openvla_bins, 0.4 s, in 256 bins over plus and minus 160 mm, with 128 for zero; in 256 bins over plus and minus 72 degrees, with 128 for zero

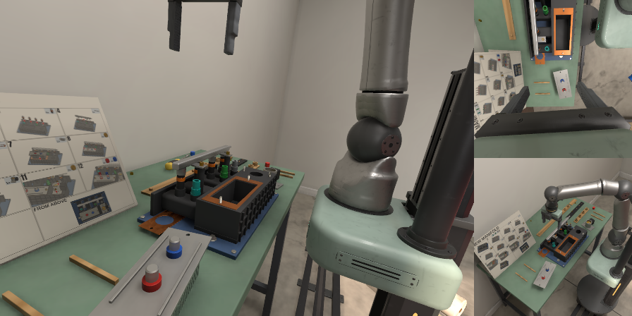R -62 -196 402, -12 96 25, 94 19 -29, 94. Base. Camera 311, 12 -96 -26

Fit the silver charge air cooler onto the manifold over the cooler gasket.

106 140 55 129 124 126 218 128 128 128
